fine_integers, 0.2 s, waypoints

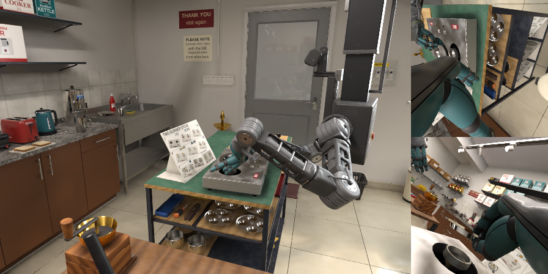R 475 198 1011, 31 69 -65, 26 59 76, 0, tips 16 43 121, 23 55 124, 6 56 123, -10 43 55. L 346 642 1105, 71 29 -64, -3 92 38, 96, tips 15 12 123, 21 -106 124, 4 -106 125, -13 -107 122. Base. Camera -154 1476 1496, 54 -80 -26, -83 -56 0
47453,19762,101076,5596,26443,12194,0,1566,4277,12141,2332,5533,12405,592,5639,12347,-999,4314,5541,34615,64194,110510,1603,23067,4714,9600,1506,1198,12309,2111,-10567,12423,395,-10620,12530,-1256,-10688,12155,0,0,0

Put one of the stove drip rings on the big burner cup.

48003,20844,99688,5526,26461,12387,53,1466,5576,11641,2136,4386,11871,492,4541,11749,-997,4318,5534,34626,64217,110558,1604,23064,4717,9600,1503,1198,12309,2112,-10567,12423,395,-10620,12529,-1256,-10688,12155,0,-6,1
